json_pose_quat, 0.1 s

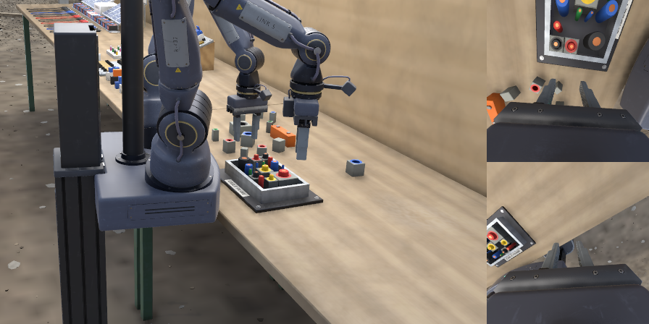R 290 -322 1083, 0 0 -100, -30 -95 0, 33. L 317 180 948, 0 0 -100, -98 -22 0, 47. Base. Camera -195 -1515 1534, 27 90 -35, 96 -27 5
{"right": {"position": [0.290, -0.322, 1.083], "rotation": [0.001, -0.989, 0.151, 0.000], "gripper": 0.033}, "left": {"position": [0.317, 0.180, 0.948], "rotation": [0.000, -0.781, 0.624, 0.000], "gripper": 0.047}, "base": [0.000, 0.000, 0.000]}

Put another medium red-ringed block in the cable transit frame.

{"right": {"rotation": [0.001, -0.989, 0.151, -0.001]}, "left": {"position": [0.313, 0.229, 0.948], "rotation": [0.000, -0.789, 0.614, 0.001]}}
